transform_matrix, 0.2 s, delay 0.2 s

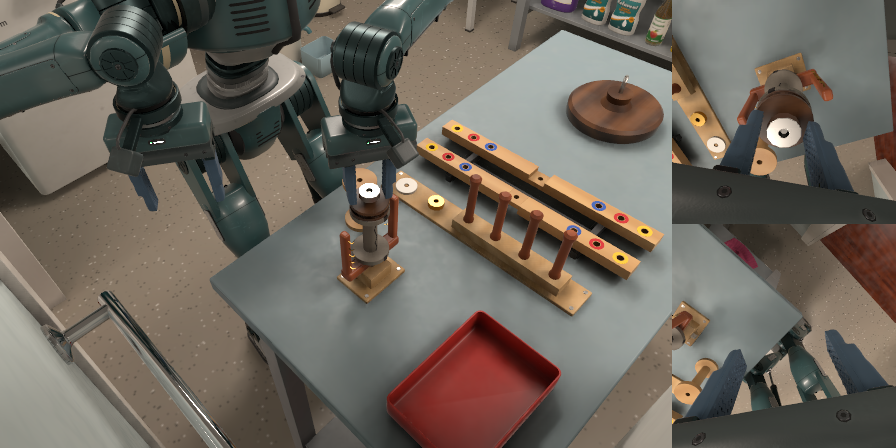R 317 -325 250, 1 1 -100, -58 -81 -1, 74. L 446 -125 199, 0 -1 -100, -53 -85 0, 39. Base. Camera 820 -498 736, -51 42 -75, 69 73 -6
right matrix: 0.812 -0.583 0.009 0.317 -0.583 -0.812 0.006 -0.325 0.003 -0.010 -1.000 0.250; gripper: 0.074
left matrix: 0.849 -0.529 0.001 0.446 -0.529 -0.849 -0.006 -0.125 0.004 0.004 -1.000 0.199; gripper: 0.039
base: 0.000 0.000 0.000

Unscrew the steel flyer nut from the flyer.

right matrix: 0.812 -0.583 0.009 0.317 -0.583 -0.812 0.006 -0.325 0.004 -0.010 -1.000 0.250
left matrix: 0.970 -0.242 0.004 0.446 -0.242 -0.970 -0.005 -0.125 0.005 0.004 -1.000 0.199; gripper: 0.018
